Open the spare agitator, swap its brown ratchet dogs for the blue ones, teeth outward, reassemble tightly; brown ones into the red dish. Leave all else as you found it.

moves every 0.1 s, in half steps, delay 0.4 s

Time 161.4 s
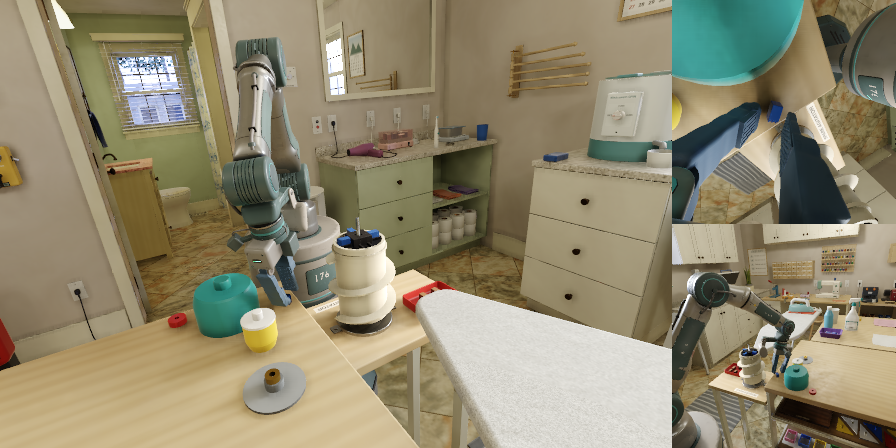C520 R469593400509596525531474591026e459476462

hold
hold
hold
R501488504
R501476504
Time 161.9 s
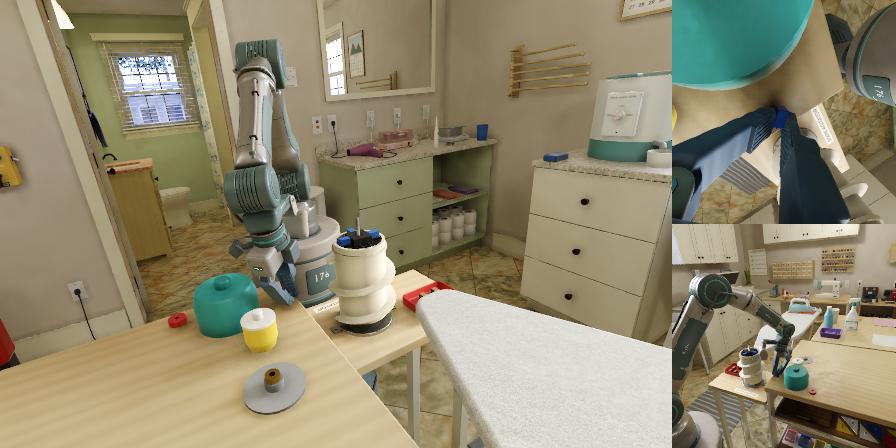C520 R469595400509597525531474591012e459477461

R499460503
R503448503498502501500
R525438504496514501500
R551434506493528505500
R574432507490542506500
R588432509488552508500
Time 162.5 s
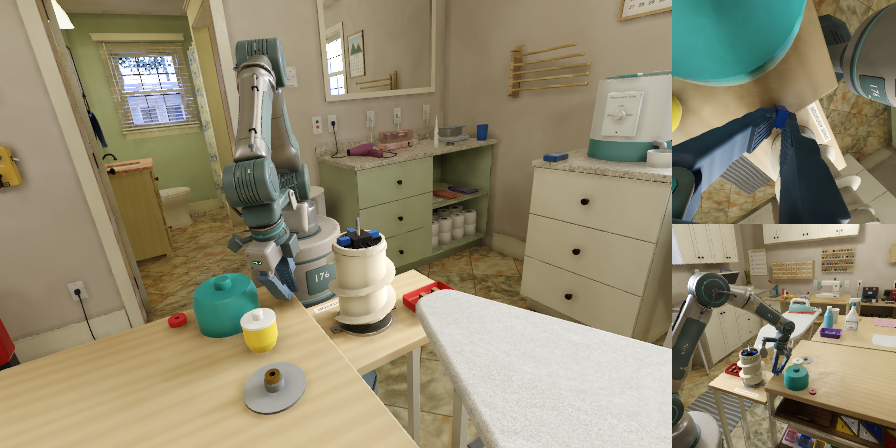C520 R469589400509597524531474591012e459475465

R598436513486558508500
R601442513487560509500
R597454514488558511500
R593468515489556512500
R580484515492548511500
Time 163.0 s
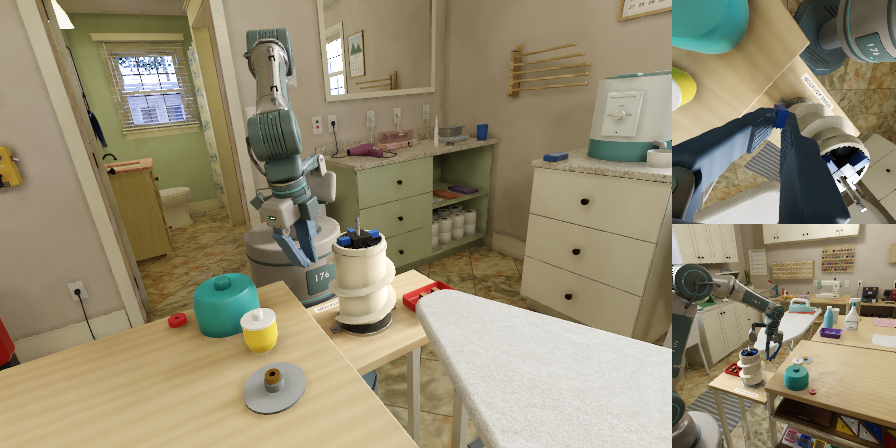C520 R486572401509599513562484577012e465467479

R562494512495538509500
R534504507498522504500
R511506504
R499504504
hold
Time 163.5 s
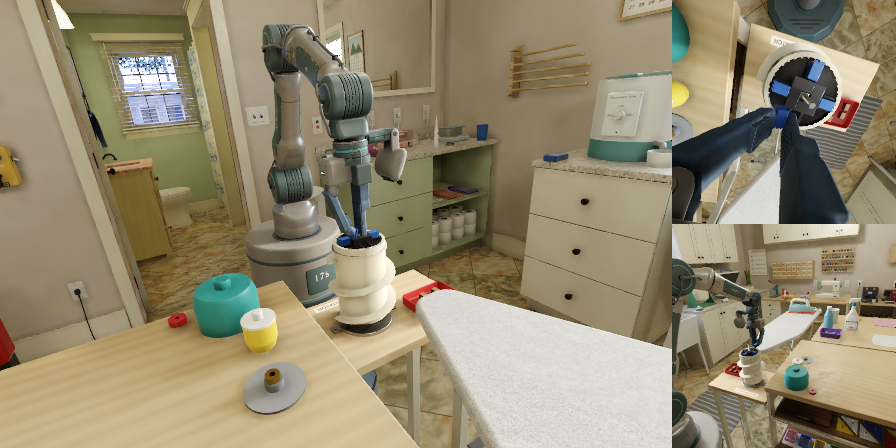C520 R511564405501600500592499539012e473466485

R499498502
hold
hold
hold
R499506502
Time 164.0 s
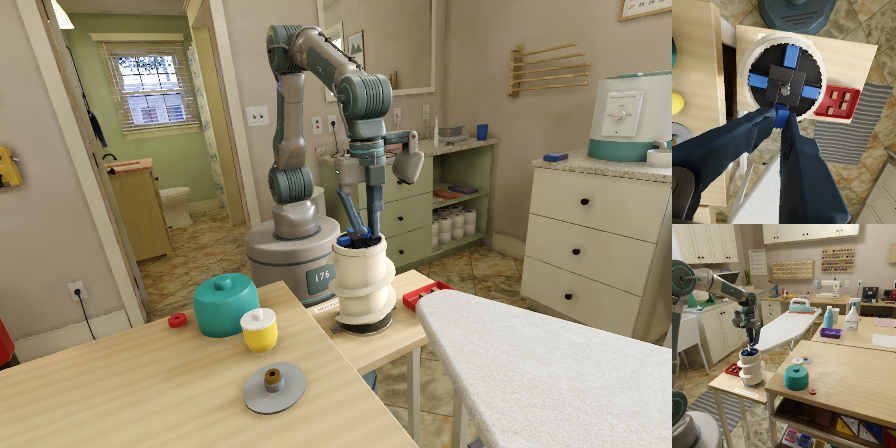C520 R513565405500600500594500533012e474466485

R502516501498498499500
R502520501
R499516502
R499512502500500500500
R499508504
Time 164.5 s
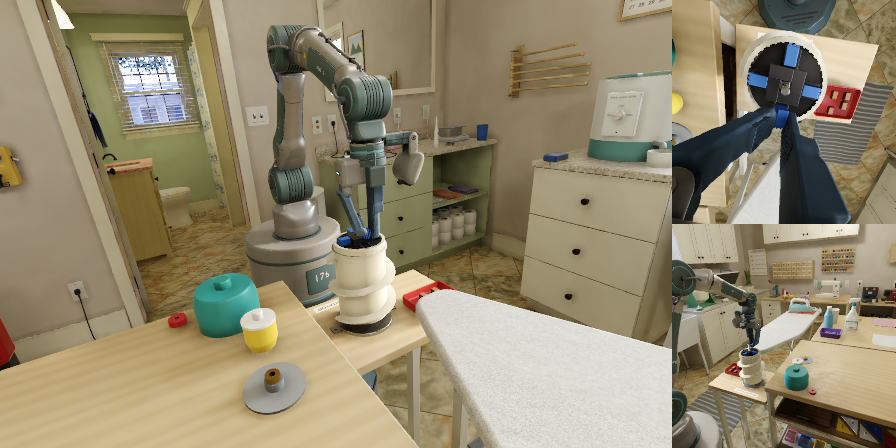C520 R514567405500600500594500533012e474466484

R501504504500494500500
R502500505500490500500
R505498504502488494500
R505498504504488489500
R502498505508490482500
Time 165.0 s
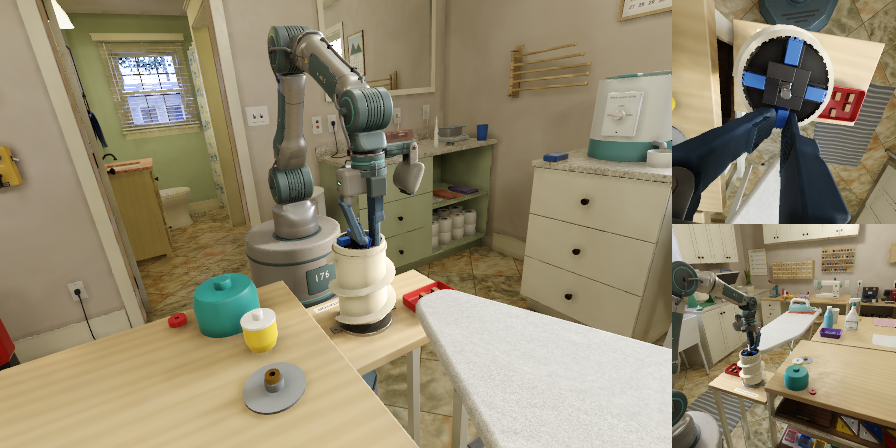C520 R514571405500600500594500535012e475467483

R500496504511494474500
R501496503513498473500
R499498502511498477500
R501500503508498484500
R499500502505500489500
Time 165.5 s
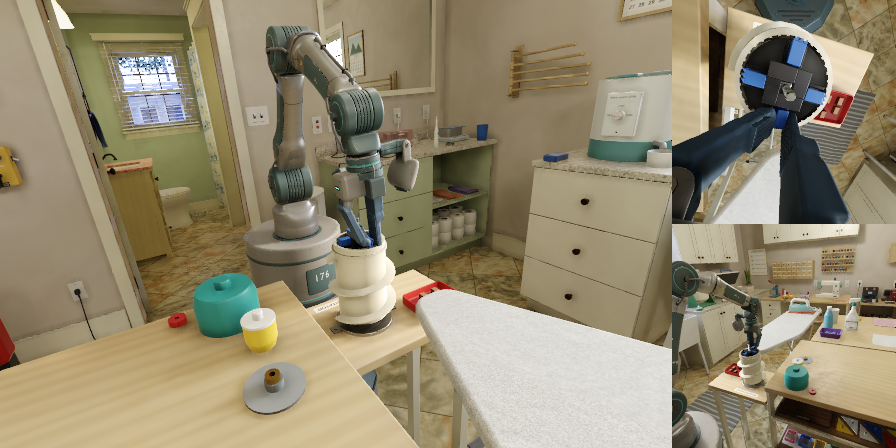C520 R514570406515599507589483543012e472467482

hold
hold
hold
hold
hold
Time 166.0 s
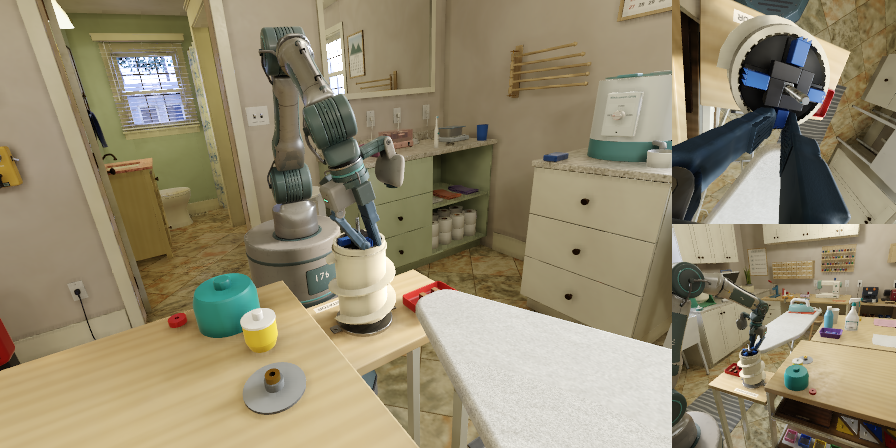C520 R514571405527596513586471542012e470468479

R500498504
hold
R500498504
hold
hold
R500498504500500500510
R500498504500500500509
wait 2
R496504500
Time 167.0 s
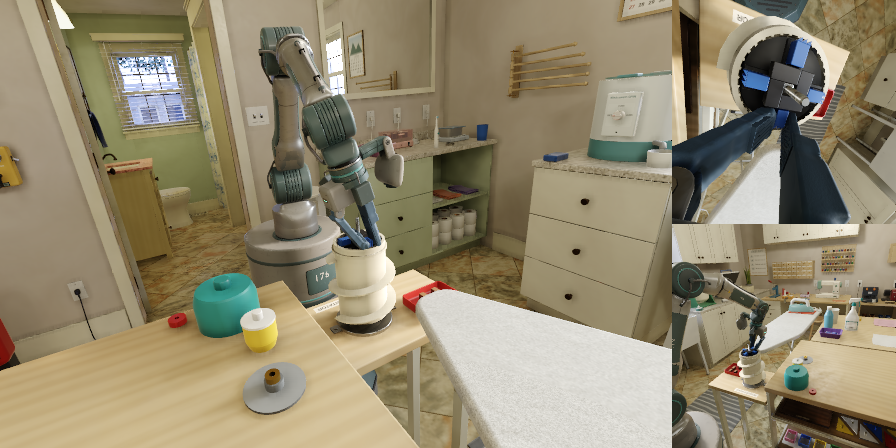C520 R514571406526596513586471542012e470468479

hold
R497500501
R499496502
R499484502
R499466502
R491462491500500500518
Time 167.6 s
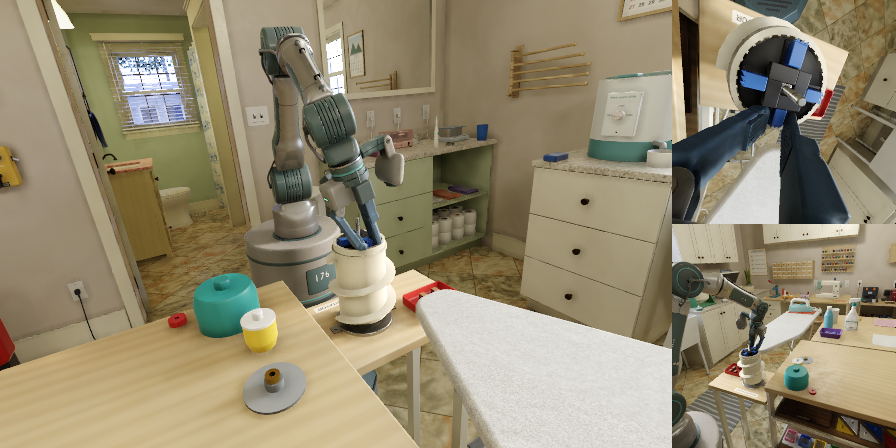C520 R515570406526596513586471542020e470468479

R478476472498500504500
R466496448497498505500
R456510432496498507500
R444520419496498509500
R440528410496498509500
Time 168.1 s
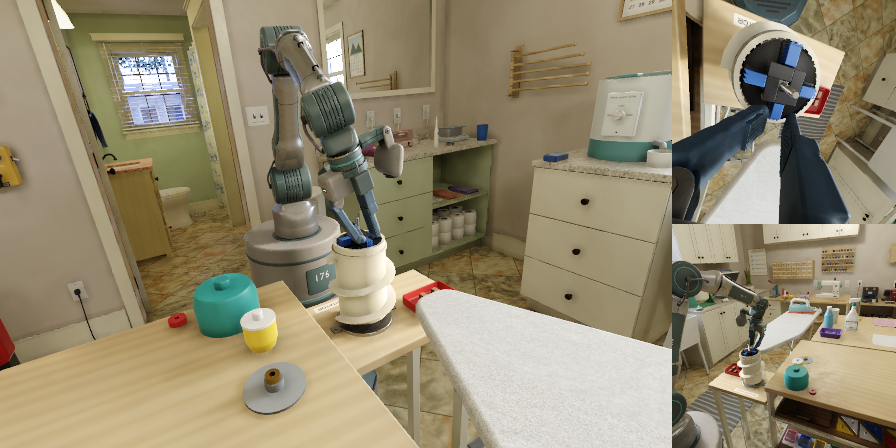C520 R513565404526596513586471542029e469468479

R437536403493498510500
R432542400492498512500
R432542402492498512500
R434544402494498512500
R437544406493500510500
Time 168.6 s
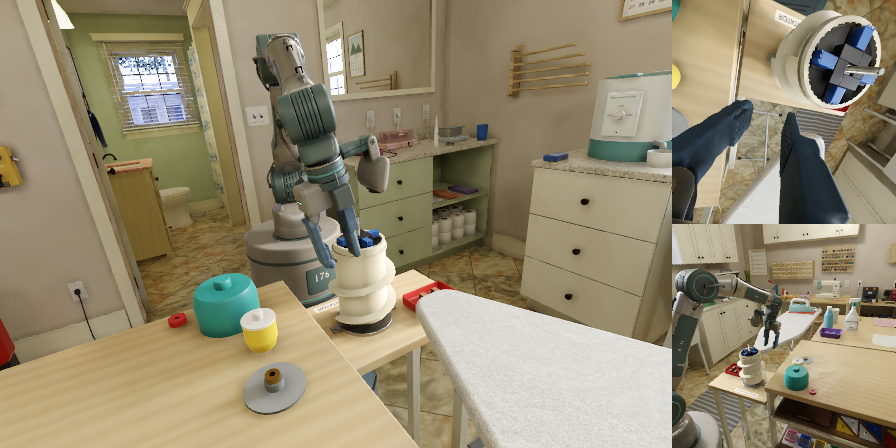C520 R498571380518598510587480545039e468477462

R442542413493500510500
R451534426493498510500
R461528441494498508500
R473518461
R488506484
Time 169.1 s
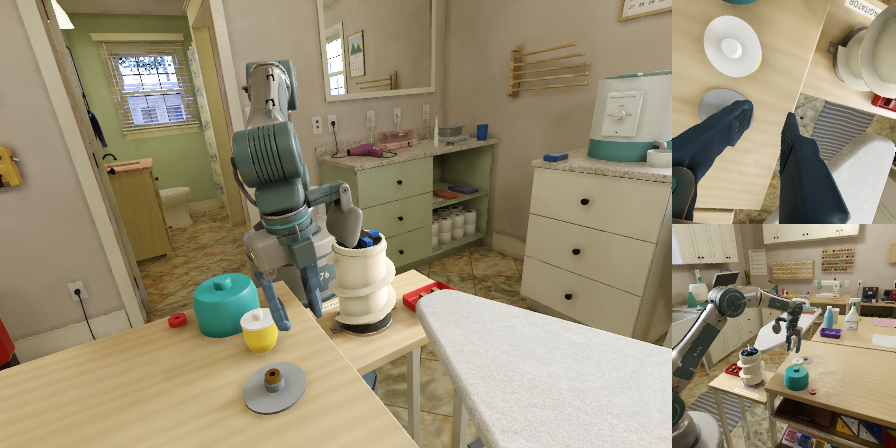C520 R482582356509599506588489547039e465495443

hold
hold
hold
hold
hold
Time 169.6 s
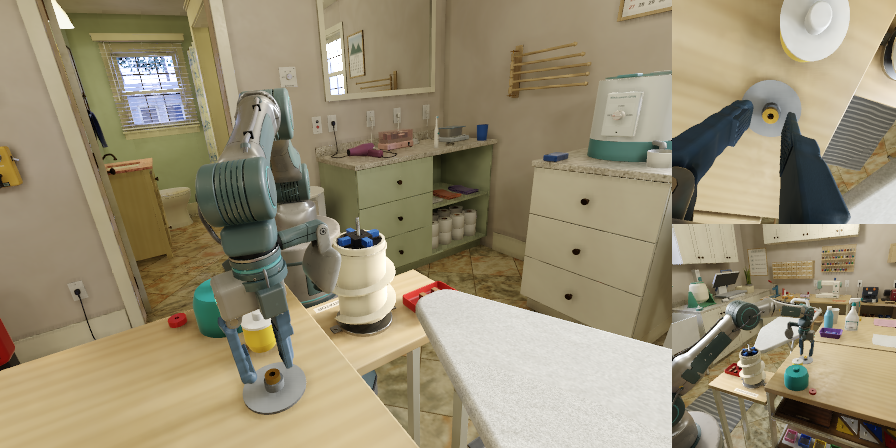C520 R475588345505600503588494548039e463503436

R501496503
hold
R502496501
R501496503
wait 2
R501502503
R500510500
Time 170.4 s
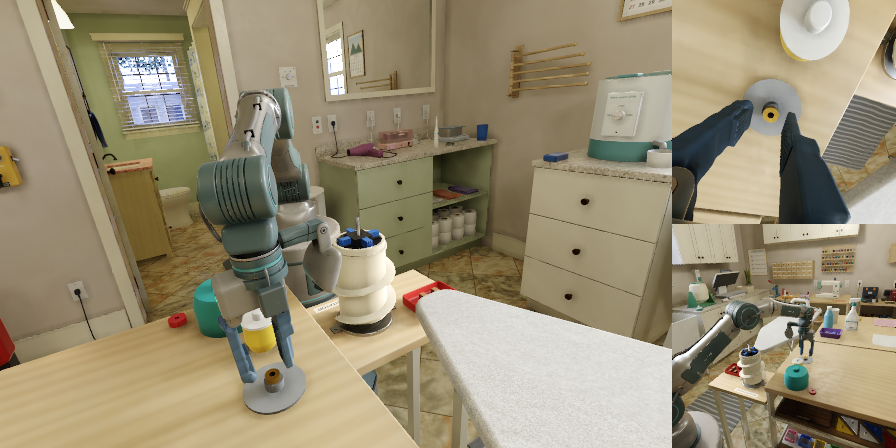C520 R475588344505600503588494548039e463504436

R500522500
R499528502
R501526503
R499520502
R498512504
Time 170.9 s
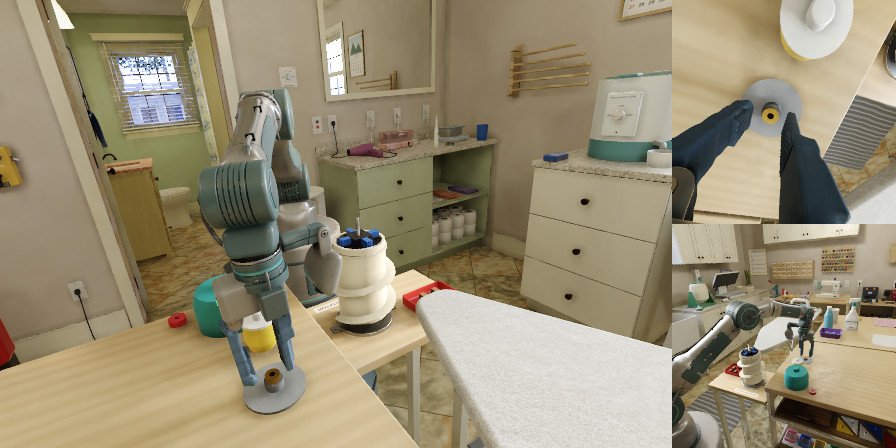C520 R475590344505600503588494548039e463505435

R496506503499500502473
hold
R499498502500500500500
hold
hold
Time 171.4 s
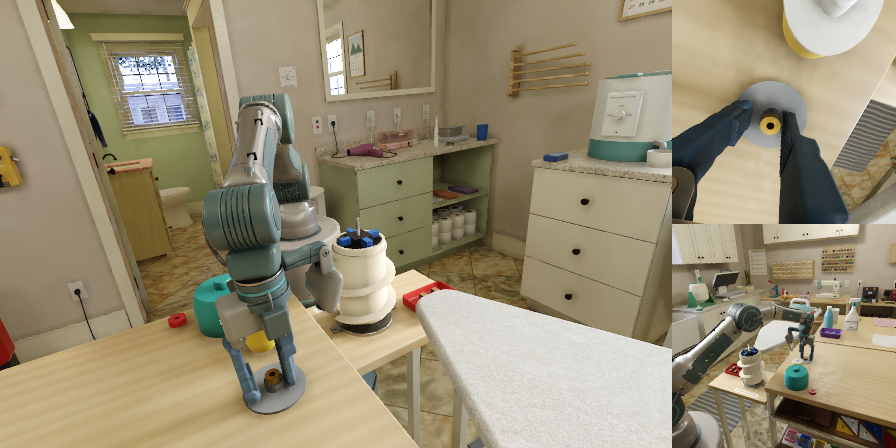C520 R474596344505600502588495548038e463506434

hold
R501488503
R502474505
R511460517
R520452531
R530444546
